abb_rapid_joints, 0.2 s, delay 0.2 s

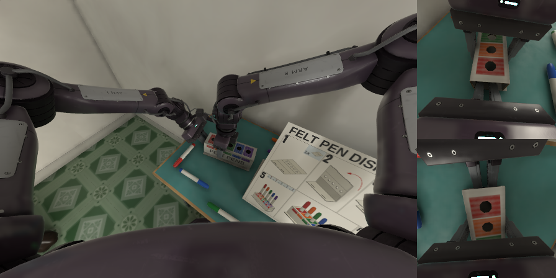R joints 112 23 -120 108 -65 10 110, 442 -83 33, 5 -2 -100, 89 -46 5, 68. L joints 101 22 -129 85 -19 45 55, 475 -29 18, -31 -63 -71, -89 45 -1, 10. Torso joints 583. Base. Camera 125 -4 535, 59 -3 -81, -6 -100 0
T_ROB_R: MoveAbsJ [112.4,22.6,-120.0,108.5,-64.7,10.1,110.5], vmax, fine, tool0;
T_ROB_R: g_MoveTo 68.3;
T_ROB_L: MoveAbsJ [100.8,22.3,-128.6,85.1,-19.5,45.1,55.2], vmax, fine, tool0;
T_ROB_L: g_MoveTo 10.0;
Set_torso [582.9];
Set_base [0.0,0.0,0.0];

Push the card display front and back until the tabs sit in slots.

T_ROB_R: MoveAbsJ [111.6,22.1,-120.8,107.5,-64.4,9.0,109.9], vmax, fine, tool0;
T_ROB_R: g_MoveTo 64.5;
T_ROB_L: MoveAbsJ [100.1,21.7,-129.1,84.7,-19.7,44.2,55.2], vmax, fine, tool0;
Set_torso [581.7];
Set_base [0.1,-0.1,0.0];
